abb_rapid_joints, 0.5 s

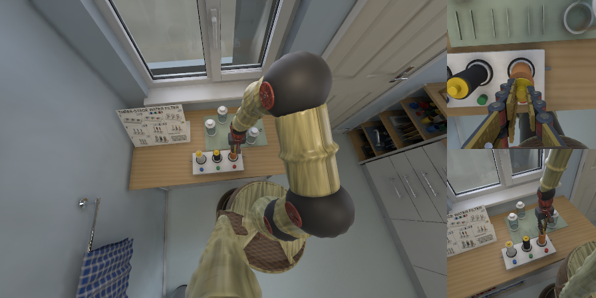R joints -30 11 39 114 0 16 14, 375 203 198, 0 0 -100, 28 -96 0, 13. Torso joints 400. Camera 32 206 1065, 35 7 -93, 20 -98 0
MoveAbsJ [-30.3,10.7,39.3,113.8,0.3,15.9,13.5], vmax, fine, tool0;
g_MoveTo 13.2;
Set_torso [400.3];

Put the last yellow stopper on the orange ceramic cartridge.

MoveAbsJ [-30.4,12.4,40.2,112.8,0.2,14.4,13.7], vmax, fine, tool0;
g_MoveTo 0.0;
